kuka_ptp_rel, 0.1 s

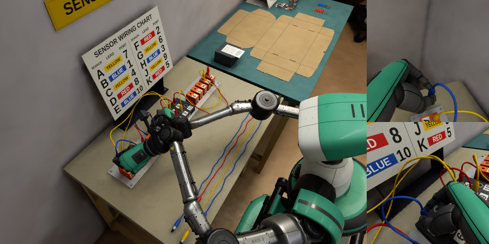R joints 113 -12 -100 46 -134 80 -35, 748 91 923, 65 27 -71, 42 -91 4, 1, tips 16 35 124, 16 58 126, 7 45 62, -10 43 56, -22 42 51. L joints 129 55 -97 94 49 -91 137, 684 355 1048, 71 -4 -71, -5 -100 1, 2, tips 15 -35 124, 16 -58 126, 7 -45 62, -10 -43 56, -22 -42 51. Torso joints 131. Base. Camera 262 622 1805, 33 -53 -78, -84 -55 2

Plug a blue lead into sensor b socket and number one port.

R: GRIP(0.0)
L: GRIP(0.0)
